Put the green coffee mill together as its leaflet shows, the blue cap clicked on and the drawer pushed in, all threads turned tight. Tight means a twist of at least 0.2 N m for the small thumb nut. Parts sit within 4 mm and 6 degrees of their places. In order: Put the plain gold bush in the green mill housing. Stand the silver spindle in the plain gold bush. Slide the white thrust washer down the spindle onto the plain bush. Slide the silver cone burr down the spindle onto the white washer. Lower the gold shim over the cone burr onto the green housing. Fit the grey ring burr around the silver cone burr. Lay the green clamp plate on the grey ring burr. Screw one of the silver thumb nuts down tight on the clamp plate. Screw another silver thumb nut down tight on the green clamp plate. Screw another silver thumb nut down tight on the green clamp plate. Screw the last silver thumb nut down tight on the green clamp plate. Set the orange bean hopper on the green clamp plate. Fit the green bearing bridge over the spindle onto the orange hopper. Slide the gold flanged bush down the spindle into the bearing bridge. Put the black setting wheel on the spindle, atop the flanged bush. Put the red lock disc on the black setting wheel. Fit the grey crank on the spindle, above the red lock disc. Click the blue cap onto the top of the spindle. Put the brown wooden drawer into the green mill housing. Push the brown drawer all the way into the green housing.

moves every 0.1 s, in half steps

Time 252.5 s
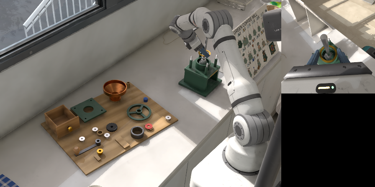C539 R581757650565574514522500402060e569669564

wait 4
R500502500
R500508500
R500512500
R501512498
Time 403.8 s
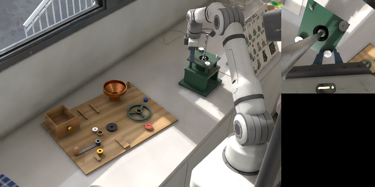C539 R564765648502600500500500400033e580667565

R498502499497384501500
R498502499497386501500
R497502501497386501500
R498502499497384501500
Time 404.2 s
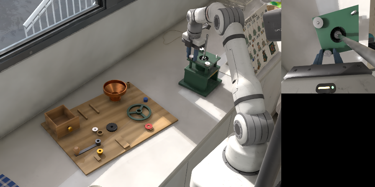C539 R564765648502600500574499433033e580667565

R499502497496384498500
R499502497496392498467
R499502497497430501500
R501502498499472502500
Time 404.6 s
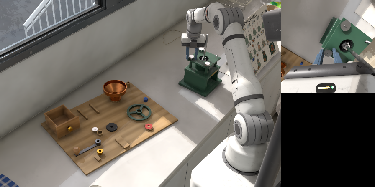C539 R563765648502600500600498498027e579667565

hold
hold
hold
hold
R501502498501546498500
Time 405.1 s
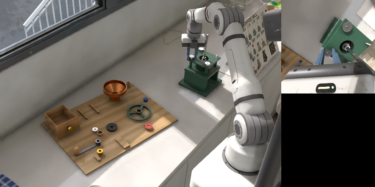C539 R564765648502600500600498498025e580666565

R501502498503594499500
R501502498503616499500
R503502499503618499500
R503502499503618499500
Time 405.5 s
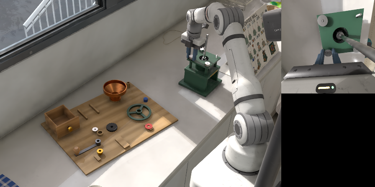C539 R563765648502600500567499426025e580666565

R503502499503618499500
R503502499503618499500
R504502497503618499500
R504502497503618499500
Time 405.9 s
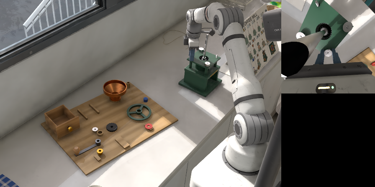C539 R563765648502600500491501400025e579667565

R504502497503618499500
R504502497503618499500
R505502496503620499500
R503502495503620499500
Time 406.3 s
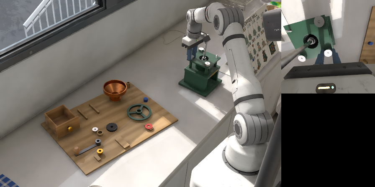C539 R563765649501600500420501440025e580667565

R503502495503618499500
R503502495501618498500
R503502495501618498500
R502504496501618498500
